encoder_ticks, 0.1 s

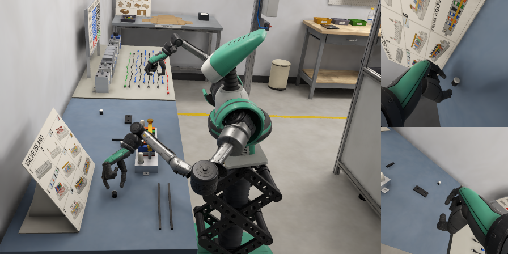R joints 116 105 -72 123 94 -85 19, 380 -419 224, 0 2 -100, 100 0 0, 16, tips 17 25 106, 17 68 108, 7 44 74, -10 40 66, -21 39 59. L joints 64 55 -54 113 24 -103 35, 535 334 49, -10 57 -82, -99 -16 1, 21, tips 15 -22 124, 15 -72 126, 6 -44 74, -10 -40 66, -21 -39 59. Torso joints 215. Base. Camera 421 1564 897, -11 -89 -44, -99 9 7
3370,3248,1224,3447,3117,1078,2262,16,17,25,106,17,68,108,7,44,74,-10,40,66,-21,39,59,2772,2675,1434,3330,2320,880,2443,21,15,-22,124,15,-72,126,6,-44,74,-10,-40,66,-21,-39,59,215,0,0,2048

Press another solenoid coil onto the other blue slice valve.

3370,3248,1224,3447,3117,1078,2262,16,17,25,106,17,68,108,7,44,73,-10,40,66,-21,39,59,2772,2673,1431,3328,2315,880,2444,21,15,-22,124,15,-72,126,6,-44,74,-10,-40,66,-21,-39,60,215,0,0,2048
